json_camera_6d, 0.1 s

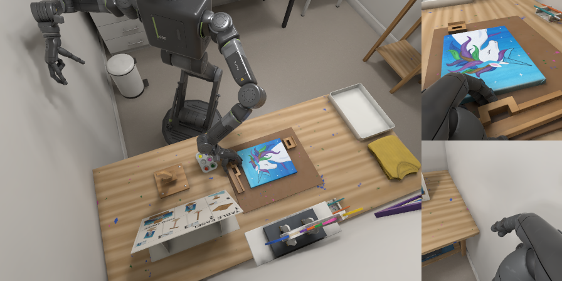R -577 -288 964, 41 53 74, -45 83 -34, 96, tips 15 -12 123, 23 106 124, 6 106 125, -10 40 66, -22 39 60. L 112 145 1168, 20 81 55, -93 34 -16, 45, tips 15 -17 124, 24 -77 125, 7 -77 125, -9 -40 60, -21 -39 54. Base. Camera 1145, -1 -43 -90
{"right": {"position": [-0.577, -0.288, 0.964], "rotation": [0.795, 0.189, -0.577, -0.446, 0.826, -0.344], "gripper": 0.096, "thumb": [0.015, -0.012, 0.123], "index": [0.023, 0.106, 0.124], "middle": [0.006, 0.106, 0.125], "ring": [-0.010, 0.040, 0.066], "little": [-0.022, 0.039, 0.060]}, "left": {"position": [0.112, 0.145, 1.168], "rotation": [0.315, 0.482, -0.818, -0.927, 0.339, -0.158], "gripper": 0.045, "thumb": [0.015, -0.017, 0.124], "index": [0.024, -0.077, 0.125], "middle": [0.007, -0.077, 0.125], "ring": [-0.009, -0.040, 0.060], "little": [-0.021, -0.039, 0.054]}, "base": [0.000, 0.000, 0.000]}

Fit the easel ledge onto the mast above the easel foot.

{"right": {"position": [-0.577, -0.287, 0.964], "rotation": [0.794, 0.189, -0.577, -0.446, 0.826, -0.344], "gripper": 0.096, "thumb": [0.015, -0.012, 0.123], "index": [0.023, 0.106, 0.124], "middle": [0.006, 0.106, 0.125], "ring": [-0.010, 0.040, 0.067], "little": [-0.021, 0.040, 0.061]}, "left": {"position": [0.113, 0.138, 1.154], "rotation": [0.312, 0.489, -0.814, -0.931, 0.330, -0.158], "gripper": 0.031, "thumb": [0.019, -0.059, 0.109], "index": [0.022, -0.055, 0.120], "middle": [0.006, -0.056, 0.118], "ring": [-0.010, -0.040, 0.058], "little": [-0.021, -0.040, 0.053]}, "base": [0.000, 0.000, 0.000]}
